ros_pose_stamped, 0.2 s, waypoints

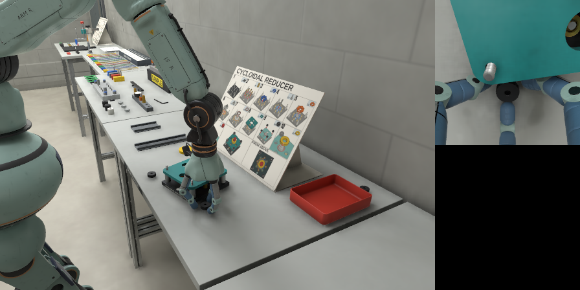R 323 -409 816, 1 3 -100, 78 -63 -1, 36, tips 0 -26 147, 22 13 147, -22 13 147. Base. Camera -131 -946 1305, 62 67 -42, 73 -68 0
pose: {position: {x: 0.3234, y: -0.4090, z: 0.8161}, orientation: {x: -0.902, y: -0.431, z: -0.012, w: 0.009}}
gripper: {position: 0.0355}
thumb: {thumb_x: 0.0000, thumb_y: -0.0263, thumb_z: 0.1470}
index: {index_x: 0.0221, index_y: 0.0131, index_z: 0.1467}
middle: {middle_x: -0.0219, middle_y: 0.0128, middle_z: 0.1465}
base: {forward: 0.0000, left: 0.0000, turn_left: 0.000}

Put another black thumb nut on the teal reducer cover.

pose: {position: {x: 0.3228, y: -0.4085, z: 0.8164}, orientation: {x: -0.903, y: -0.430, z: -0.012, w: 0.007}}
gripper: {position: 0.0076}
thumb: {thumb_x: 0.0000, thumb_y: -0.0156, thumb_z: 0.1450}
index: {index_x: 0.0128, index_y: 0.0076, index_z: 0.1447}
middle: {middle_x: -0.0125, middle_y: 0.0073, middle_z: 0.1446}
